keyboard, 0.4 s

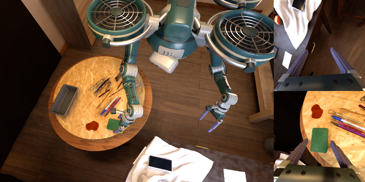R -112 834 183, -47 88 -7, 21 19 96, 80. L 425 895 198, -24 89 -38, -28 32 91, 80. Camera 882, 0 90 43, 100 0 0

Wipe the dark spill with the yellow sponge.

R> a3 f15 s2
